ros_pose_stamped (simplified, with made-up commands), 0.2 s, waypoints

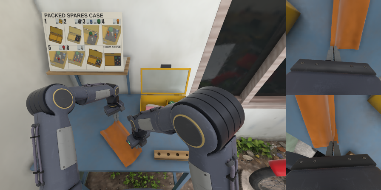R 363 31 65, 3 10 -99, 63 -78 -6, 2. L 538 173 65, -11 0 -99, -63 77 7, 2. Base. Head 0 41. Camera 57 1 697, 75 0 -66, 0 -100 0
right_pose: {position: {x: 0.3626, y: 0.0309, z: 0.0648}, orientation: {x: -0.942, y: -0.332, z: -0.030, w: 0.041}}
right_gripper: {position: 0.0025}
left_pose: {position: {x: 0.5384, y: 0.1726, z: 0.0646}, orientation: {x: 0.338, y: -0.940, z: -0.017, w: 0.050}}
left_gripper: {position: 0.0019}
base: {forward: 0.0000, left: 0.0000, turn_left: 0.000}
head: {pan: 0.001, tilt: 0.722}

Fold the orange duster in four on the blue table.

right_pose: {position: {x: 0.3575, y: 0.0365, z: 0.0792}, orientation: {x: -0.942, y: -0.333, z: -0.029, w: 0.041}}
right_gripper: {position: 0.0020}
left_pose: {position: {x: 0.5333, y: 0.1791, z: 0.0798}, orientation: {x: 0.338, y: -0.940, z: -0.018, w: 0.051}}
left_gripper: {position: 0.0030}
base: {forward: 0.0000, left: -0.0002, turn_left: 0.000}
